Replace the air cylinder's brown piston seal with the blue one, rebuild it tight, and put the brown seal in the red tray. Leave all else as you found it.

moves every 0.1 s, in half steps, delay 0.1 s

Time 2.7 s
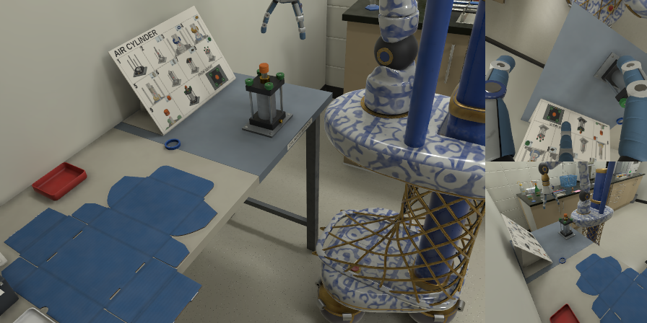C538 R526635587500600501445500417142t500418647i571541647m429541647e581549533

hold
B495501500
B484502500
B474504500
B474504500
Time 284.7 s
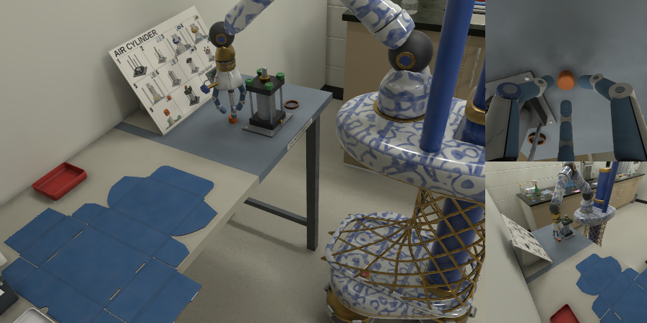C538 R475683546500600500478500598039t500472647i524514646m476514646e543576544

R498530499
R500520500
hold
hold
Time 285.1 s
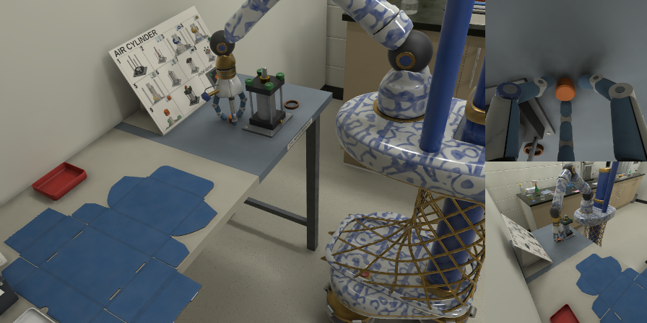C538 R474689546500600500478500598039t500472647i524514646m476514646e540579544

hold
Rt500503500i498499500m502499500
Rt500505500i496498500m504498500
Rt500505500i496498500
Rt500505500i496498500m504498500
Rt500505500i496498500m504498500
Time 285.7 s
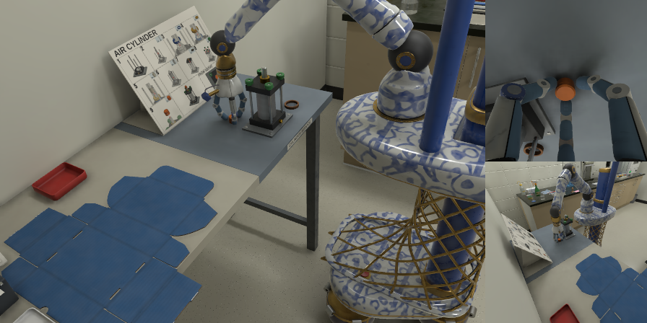C538 R474688546500600500478500598031t500477647i521512646m479512646e540579544

Rt500505500i496498500m504498500
Rt500505500i496497500m504498500
Rt500503499i497498499m503498499
Rt500508496i489493495m510494495
Rt500514492i482489489m518490489
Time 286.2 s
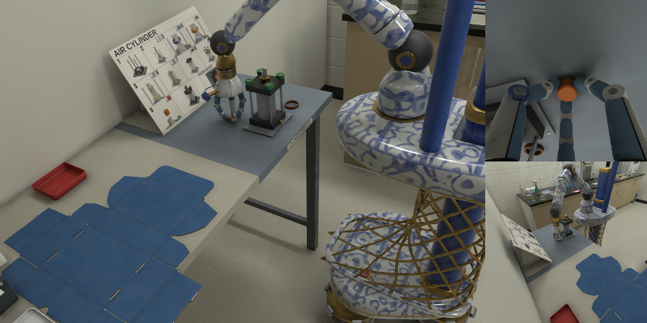C538 R474688546500600500478500598024t500481647i518511647m482511647e540579544

R500498500t500516492i480488488m520488488
R500490500m519489489
R500478500
R500458500
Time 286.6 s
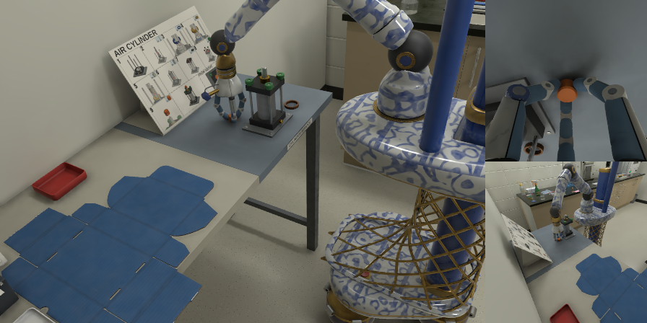C538 R474687546500600500478500598021t500483646i517510646m483510646e541578544

R501436498
R506414499500496500500
R511400498500494500500
R517396496500494500500e546460491
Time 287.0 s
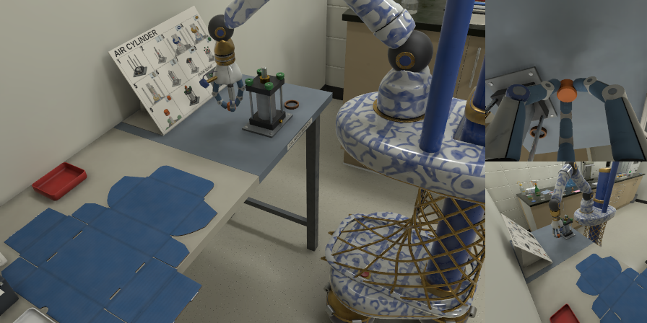C538 R475672546499600500476500597021t500483646i517510646m483510646e548570541

R519398496500492500500
R528398494499488497500
R539402491499482497500
R555414488500474500500
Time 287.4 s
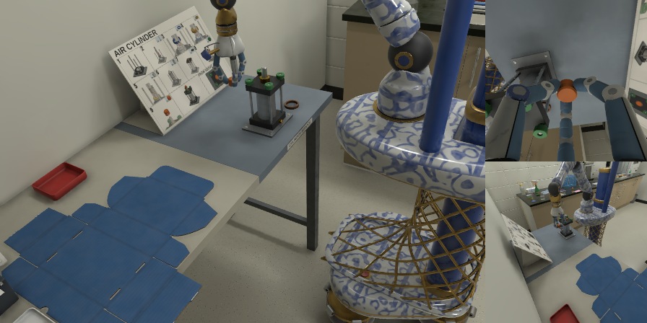C538 R481650544499600500469500595021t500483646i517510646m483510646e560561538

R572428484498468499500
R577448483499466497500
R575468483499466497500
R561494486499474497500
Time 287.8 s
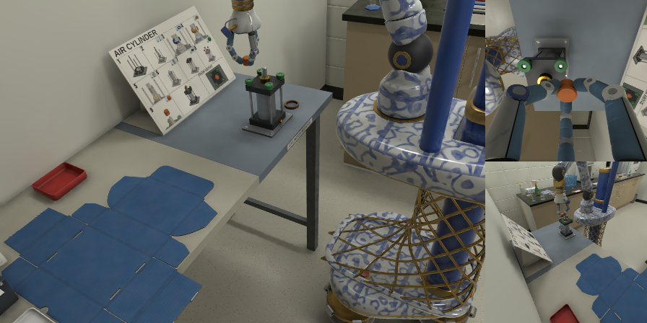C538 R496636541499600501448499585021t500483646i517510646m483510646e576552530

R543512492499482497500
R521514497
R506506499500496500500
hold
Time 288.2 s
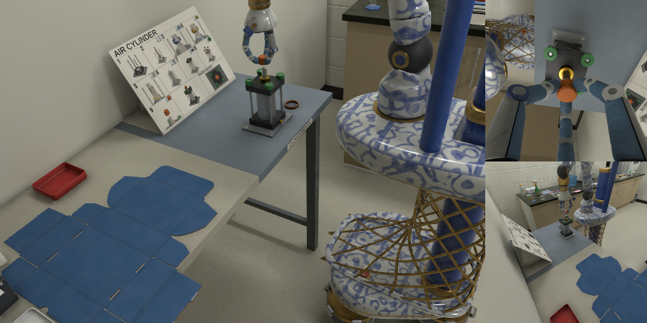C538 R503637539499600500438499579021t500483646i517510646m483510646e580551527

hold
hold
hold
R502506501499500497500
R502514501500500496500
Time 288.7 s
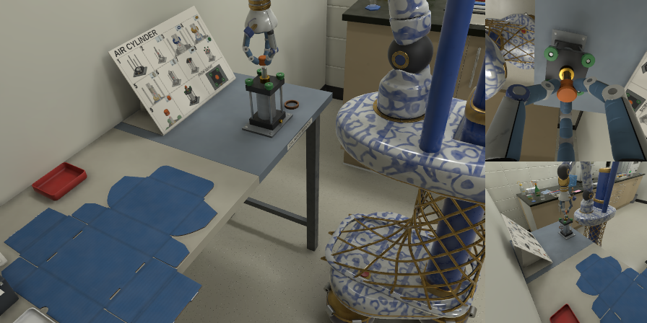C538 R503638539500600500438500578021t500483646i517510646m483510646e580551528

R499514502
R500512500
R500514500
R500516500
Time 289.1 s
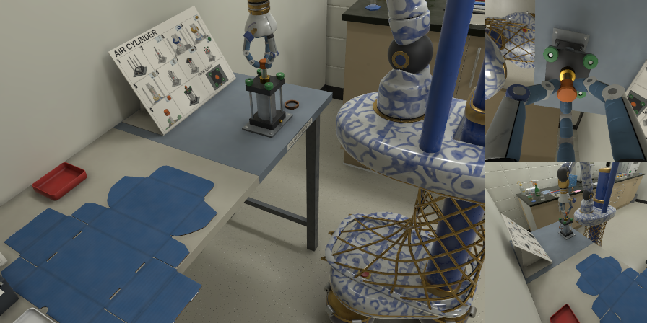C538 R503641539501600501438500578021t500483646i517510646m483510646e578551529

R500518500
R500516500
R500516500
R500520500
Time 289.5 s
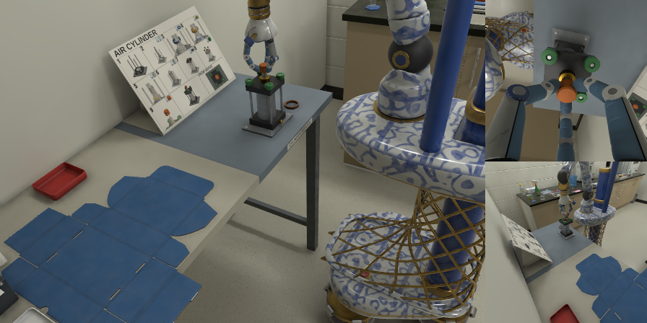C538 R503644539501600501438500578021t500483646i516510646m483510645e577552529

R500520500
hold
hold
R502506501t500507497i491494496m510495496
R502498501t500501500i499500500m501500500
